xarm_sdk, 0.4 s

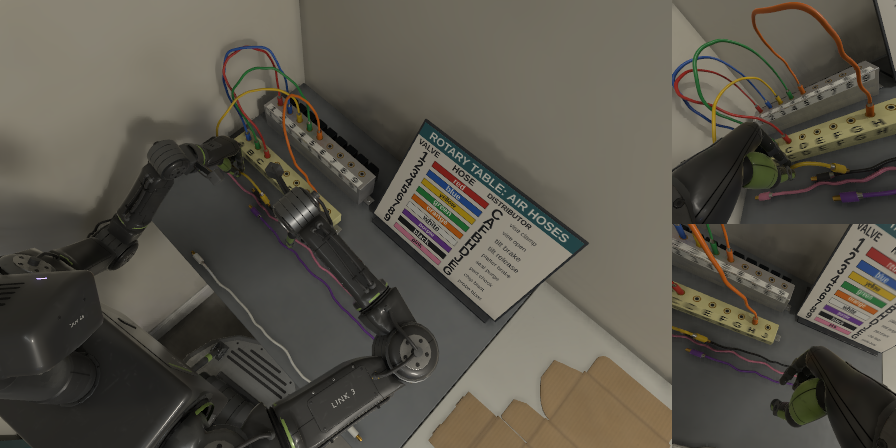R 429 -46 171, -37 28 -89, 82 -34 -45, 12, tips 15 28 125, 15 66 126, 6 44 74, -10 40 66, -22 39 59. L 514 209 115, 13 -14 -98, -99 -7 -12, 0, tips 15 -38 126, 16 -54 126, 6 -44 64, -10 -41 57, -22 -41 52. Base. Camera 178 -307 1034, 35 23 -91, 57 -82 1
right.set_servo_cartesian([428.8, -46.4, 171.3, -153.1, -5.8, 64.3])
right.set_gripper_position(108)
right.move_thumb(14.7, 27.5, 124.8)
right.move_index(15.5, 65.8, 125.6)
right.move_middle(6.3, 43.7, 74.5)
right.move_ring(-10.0, 39.7, 66.5)
right.move_little(-21.7, 38.8, 59.5)
left.set_servo_cartesian([513.8, 208.7, 115.2, -173.0, -8.3, -87.0])
left.set_gripper_position(0)
left.move_thumb(15.1, -37.6, 126.4)
left.move_index(16.2, -53.7, 126.2)
left.move_middle(6.4, -44.2, 63.6)
left.move_ring(-9.8, -41.1, 56.8)
left.move_little(-21.6, -41.0, 51.7)
base.move(0.0, 0.0, 0.0)

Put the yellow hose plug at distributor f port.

right.set_servo_cartesian([424.3, -41.8, 173.4, -152.5, -5.0, 65.5])
right.set_gripper_position(106)
right.move_thumb(14.7, 27.6, 124.8)
right.move_index(15.7, 65.2, 126.1)
right.move_middle(6.3, 43.7, 73.6)
right.move_little(-21.5, 38.8, 59.5)
left.set_servo_cartesian([485.1, 192.8, 143.0, -165.1, -7.7, -102.8])
left.set_gripper_position(5)
left.move_thumb(17.0, -62.6, 117.5)
left.move_index(20.9, -30.3, 116.6)
left.move_middle(6.4, -45.0, 62.8)
left.move_ring(-10.2, -43.5, 55.6)
left.move_little(-21.4, -41.6, 51.4)
base.move(0.0, 0.1, 0.0)
